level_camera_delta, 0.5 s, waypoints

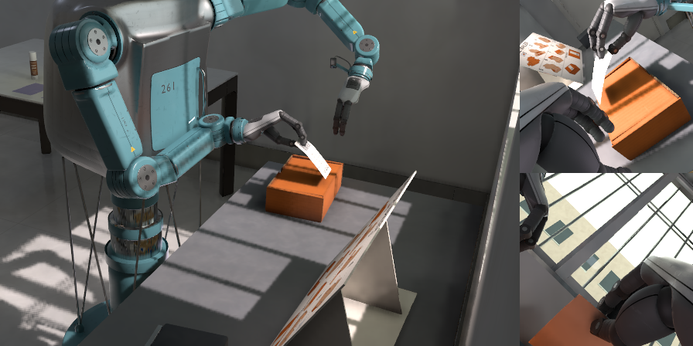R 130 604 1480, 84 47 -28, 47 -88 -6, 0, tips 15 42 123, 21 53 125, 4 53 125. L 247 621 1640, -11 99 -6, 28 9 96, 44, tips 15 -17 124, 21 -77 125, 4 -76 125. Base. Camera 763, 2 42 91, 100 -5 0

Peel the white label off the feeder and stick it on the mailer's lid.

R498522499509503497501t499508497i500493497m500497498 L500500499501499499500t500499500i500500500m500500500 B500501500
